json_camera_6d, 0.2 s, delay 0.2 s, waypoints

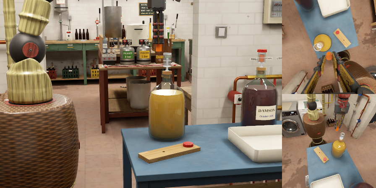R 75 -232 1560, 0 98 19, -15 19 -97, 23. Camera 527, -1 -98 -20
{"arm": {"position": [0.075, -0.232, 1.560], "rotation": [0.989, 0.023, -0.144, -0.146, 0.186, -0.972], "gripper": 0.023}}

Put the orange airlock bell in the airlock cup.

{"arm": {"position": [0.083, -0.248, 1.610], "rotation": [0.992, 0.021, -0.124, -0.126, 0.192, -0.973], "gripper": 0.021}}
